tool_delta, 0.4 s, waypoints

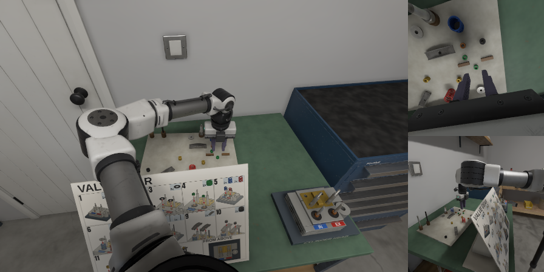R 58 582 527, 0 100 0, 100 0 1, 28. Base. Camera 658, 0 70 71, 100 0 0

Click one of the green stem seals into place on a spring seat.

R500500533500500500494 B500500500
